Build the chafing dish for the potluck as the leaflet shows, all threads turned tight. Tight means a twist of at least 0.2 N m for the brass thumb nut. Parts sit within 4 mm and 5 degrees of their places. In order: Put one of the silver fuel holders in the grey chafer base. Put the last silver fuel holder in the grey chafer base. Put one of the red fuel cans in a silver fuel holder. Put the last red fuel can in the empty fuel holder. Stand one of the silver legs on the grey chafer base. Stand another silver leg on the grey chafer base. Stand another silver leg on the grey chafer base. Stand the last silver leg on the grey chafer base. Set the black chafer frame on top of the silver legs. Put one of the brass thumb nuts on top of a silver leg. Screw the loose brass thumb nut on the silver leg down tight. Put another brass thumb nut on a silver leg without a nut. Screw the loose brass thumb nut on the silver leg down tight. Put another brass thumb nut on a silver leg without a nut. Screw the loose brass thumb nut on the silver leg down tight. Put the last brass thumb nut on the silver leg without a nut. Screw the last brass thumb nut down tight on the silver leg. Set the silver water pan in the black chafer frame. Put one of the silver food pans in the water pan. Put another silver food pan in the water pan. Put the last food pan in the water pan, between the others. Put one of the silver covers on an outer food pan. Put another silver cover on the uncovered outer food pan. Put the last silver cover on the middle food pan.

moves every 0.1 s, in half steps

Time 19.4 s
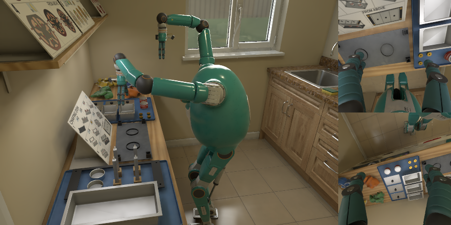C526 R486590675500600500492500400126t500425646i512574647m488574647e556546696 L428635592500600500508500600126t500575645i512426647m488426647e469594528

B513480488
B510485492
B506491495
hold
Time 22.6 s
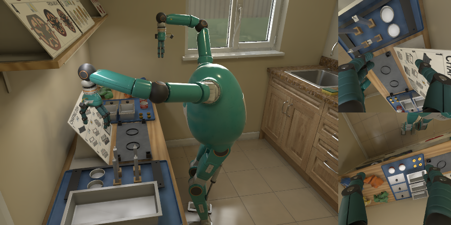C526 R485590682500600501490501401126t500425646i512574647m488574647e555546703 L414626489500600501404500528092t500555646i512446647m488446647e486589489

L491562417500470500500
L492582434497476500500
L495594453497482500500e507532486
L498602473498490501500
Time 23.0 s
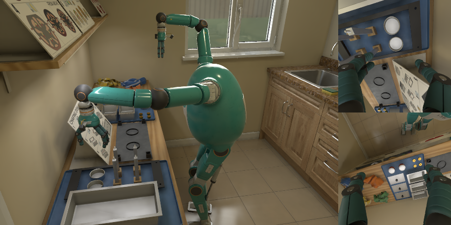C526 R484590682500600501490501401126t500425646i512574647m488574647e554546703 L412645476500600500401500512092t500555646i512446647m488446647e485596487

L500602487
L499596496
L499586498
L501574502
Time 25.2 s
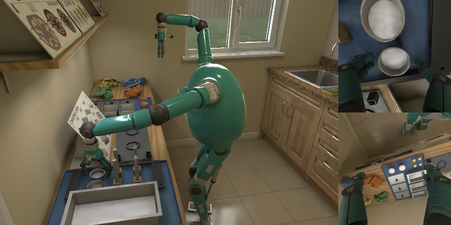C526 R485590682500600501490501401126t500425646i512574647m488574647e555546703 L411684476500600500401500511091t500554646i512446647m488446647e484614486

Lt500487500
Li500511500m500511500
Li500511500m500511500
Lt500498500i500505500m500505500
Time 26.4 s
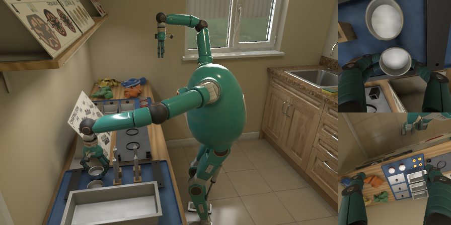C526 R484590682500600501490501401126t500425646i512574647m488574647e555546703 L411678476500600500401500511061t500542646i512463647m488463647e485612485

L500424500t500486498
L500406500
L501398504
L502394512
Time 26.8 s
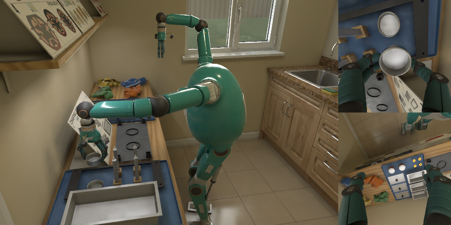C526 R484590682500600501490501401126t500425646i512574647m488574647e554546703 L411658476500600500401500511061t500542645i512463647m488463647e486604485

L505396522
L510404541
L514414558
L519436577
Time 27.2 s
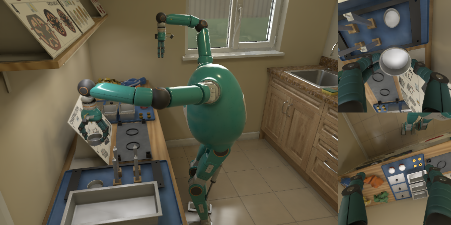C526 R485590682500600501490501401126t500425646i512574647m488574647e554546703 L414638486499600500401499511061t500542645i512463647m488463647e487595485

L524456592
L526476601500498500500
L525492603
L525506603
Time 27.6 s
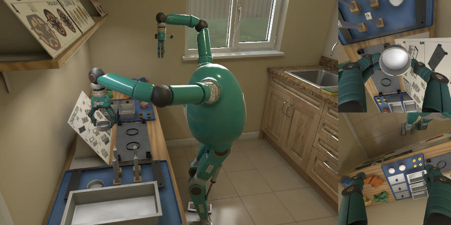C526 R485590682500600501490501401126t500425646i512574647m488574647e554546703 L420634508499600499401500510061t500542645i512463647m488463647e489592484

L525514603
L524524602
L526532601
L526538598
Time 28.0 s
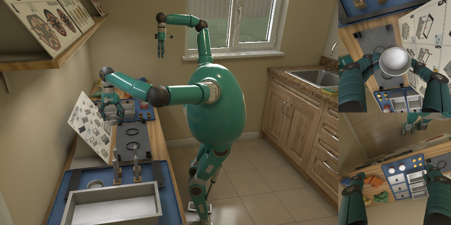C526 R484590682500600501490501401126t500425646i512574647m488574647e554546703 L425640531500600499401500510061t500542645i512463647m488463647e486593487

L525542596e478506523
L524550592e475510526
L522554590
L523560588
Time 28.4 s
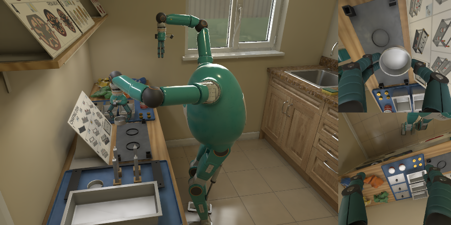C526 R484590682500600501490501401126t500425646i512574647m488574647e554546703 L431651551500600499401500510061t500542645i512463647m488463647e480597493

L521558586
L523560585
L522560583
L520556574
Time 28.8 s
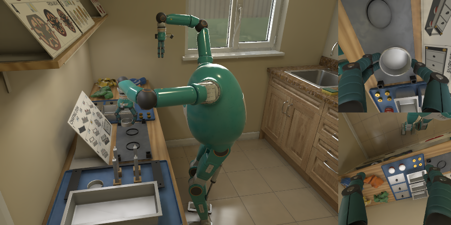C526 R485590682500600501490501401126t500425646i512574647m488574647e554546703 L435664569500600499401501510061t500542645i512463647m488463647e472603502

L516552564
L512548547501500502500
L508548529
L506540513
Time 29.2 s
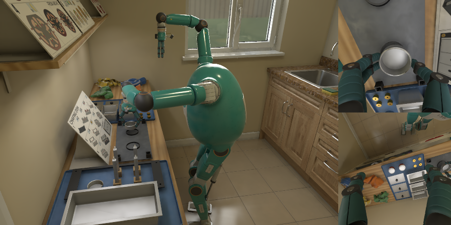C526 R485590682500600501490501401126t500425646i512574647m488574647e554546703 L438675578500600499401500510061t500542645i512463647m488463647e468609510

L502530506
L501516502
L500506500
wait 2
L500502500
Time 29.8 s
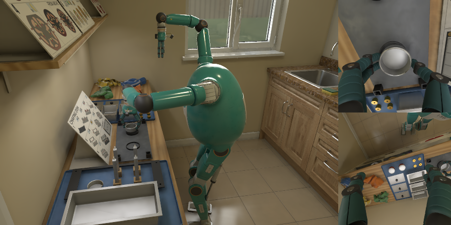C526 R485590682500600501490501401126t500425646i512574647m488574647e555546703 L438678578500600500401500510061t500542645i512463647m488463647e468611510

L503506500
L506508501
L507508499
L504508499
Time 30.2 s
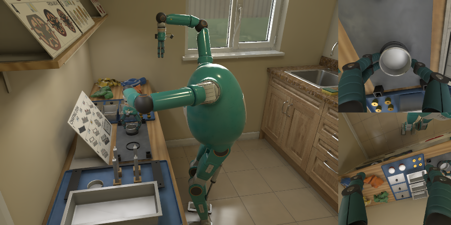C526 R484590682500600501490501401126t500425646i512574647m488574647e554546703 L439679578500600500401500510061t500542645i512463647m488463647e468612510

L502508499
L500508500
L500508500
L500508500
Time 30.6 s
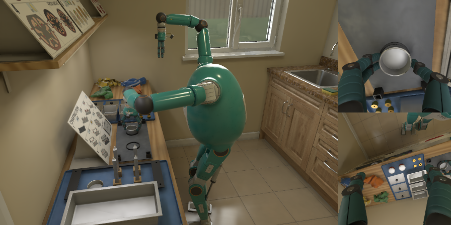C526 R484590682500600501490501401126t500425646i512574647m488574647e554546703 L439681578500600500401500510061t500542645i512463647m488463647e468613510

L500508500
L500506500
L500506500
hold
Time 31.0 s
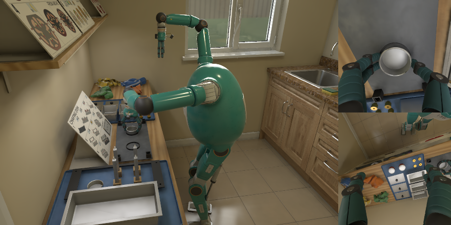C526 R484590682500600501490501401126t500425646i512574647m488574647e554546703 L439683578500600500401500510061t500542645i512463647m488463647e468614510

L500504500
hold
L500500500
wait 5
Lt500489499i500510499m500510499
Lt500496500i500504500m500504500
L500500500t500501500i500499500m500499500
Lt500502500i500498500m500498500
Lt500503500i500497500m500497500
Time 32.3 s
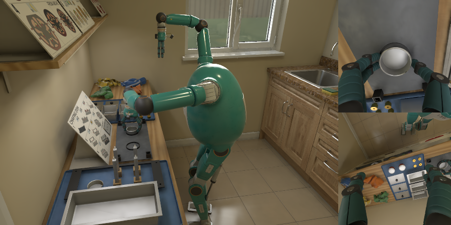C526 R485590682500600501490501401126t500425646i512574647m488574647e554546703 L439683578500600500401500510065t500544645i512462647m488462647e468614510

L500500500t500504500i500496500m500496500
Lt500511500i500487500m500487500
Li500485500m500486500
hold
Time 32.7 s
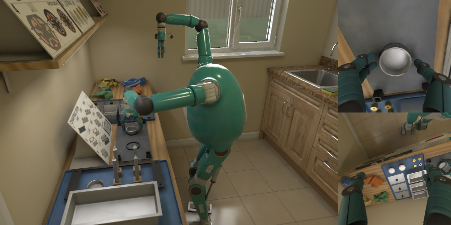C526 R485590682500600501490501401126t500425646i512574647m488574647e554546703 L439683578500600500401500510087t500554646i512449647m488450647e468614510

Li500494499
hold
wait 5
L500496500
L500484500
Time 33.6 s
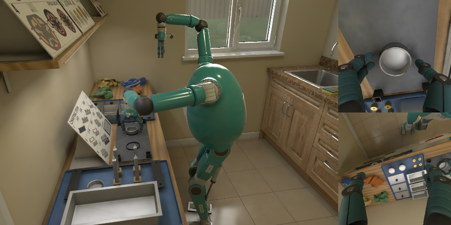C526 R484590682500600501490501401126t500425646i512574647m488574647e554546703 L439683578500600500401500510092t500555646i512446646m488447647e468614510

L500466500
L499446493
L498430481497498500500
L492426455497494500500
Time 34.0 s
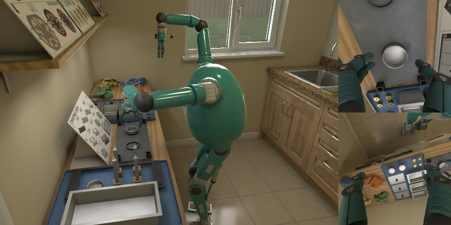C526 R484590682500600501490501401126t500425646i512574647m488574647e554546703 L439672576500600499400500510092t500555646i512446646m488447647e469608508

L486430429497492500500
L482436412494490499500
L479440408494488499500
L481444407494488499500
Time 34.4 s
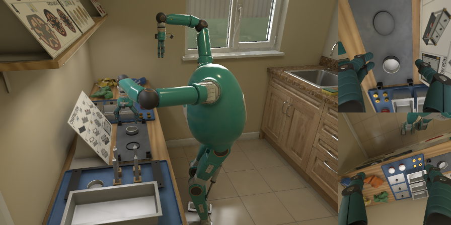C526 R485590682500600501490501401126t500425646i512574647m488574647e554546703 L435657559500600496400500502092t500555646i512446646m488447647e476600498

L482444409494490499500
L481446407494490499500
L481448404494488499500
L481452404494488499500
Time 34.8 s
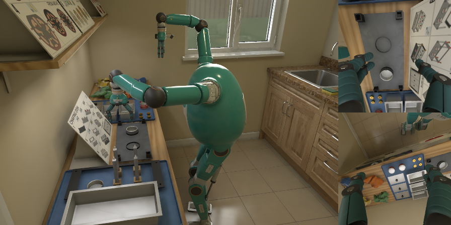C526 R485590682500600501490501401126t500425646i512574647m488574647e554546703 L431645538500600493400500494092t500555646i512446646m488447647e483595489

L480454403494488499500e528476477
L480460400492486499500
L480464400492486499500
L480470397494488499500
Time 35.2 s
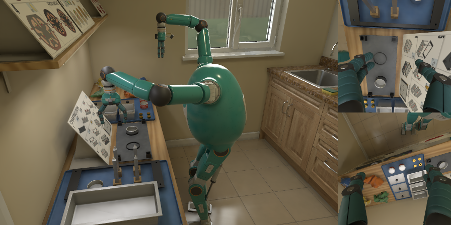C526 R485590682500600501490501401126t500425646i512574647m488574647e554547703 L427636517502599489401500484092t500555646i512446646m488447647e489591485

L479476396494488499500
L479484393493486498500
L478488394493486498500
L479496396492488499500
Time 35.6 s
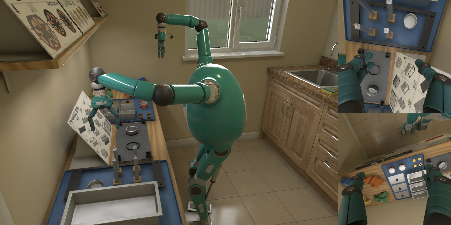C526 R485590682500600501490501401126t500425646i512574647m488574647e554547703 L422632493505599485403501474092t500555646i512446646m488447647e490591484

L479504396492488499500
L479518396493486498500
L477532400494488499500
L479552411494490499500
